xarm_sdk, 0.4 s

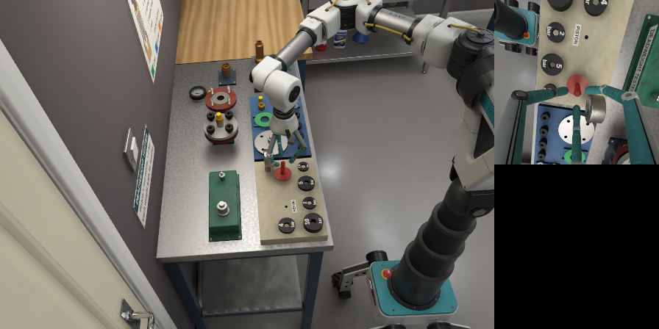R 494 -209 122, 0 0 -100, 95 -32 0, 36, tips 0 -24 199, 21 12 200, -21 12 200. Base. Camera 565 634 1145, 3 -63 -78, -100 2 -6
arm.set_servo_cartesian([493.9, -208.8, 122.4, -179.9, -0.2, 71.1])
arm.set_gripper_position(175)
arm.move_thumb(0.0, -24.0, 199.0)
arm.move_index(21.4, 12.4, 199.8)
arm.move_middle(-21.1, 12.1, 199.9)
base.move(0.0, 0.0, 0.0)

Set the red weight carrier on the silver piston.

arm.set_servo_cartesian([495.8, -207.6, 80.9, -179.9, -0.1, 71.1])
arm.move_thumb(0.0, -24.5, 199.0)
arm.move_index(21.4, 12.3, 199.8)
arm.move_middle(-21.1, 12.0, 199.9)
base.move(0.1, 0.0, 0.0)
